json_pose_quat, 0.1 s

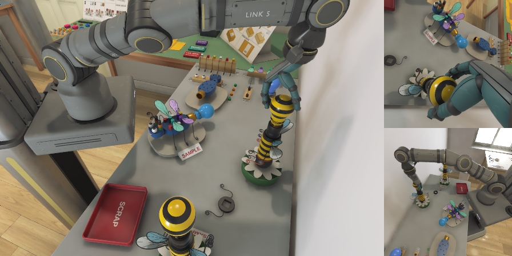R 559 -194 269, 21 -42 -88, -38 79 -47, 66, tips 13 0 105, 20 79 105, 6 78 105. Base. Camera 284 -567 594, 11 71 -70, 99 -16 -2
{"arm": {"position": [0.559, -0.194, 0.269], "rotation": [0.056, -0.216, 0.945, -0.237], "gripper": 0.066, "thumb": [0.013, 0.000, 0.105], "index": [0.020, 0.079, 0.105], "middle": [0.006, 0.078, 0.105]}, "base": [0.000, 0.000, 0.000]}

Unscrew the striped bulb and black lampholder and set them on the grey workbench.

{"arm": {"position": [0.561, -0.193, 0.269], "rotation": [-0.024, 0.107, 0.965, -0.239], "thumb": [0.013, -0.001, 0.105]}}
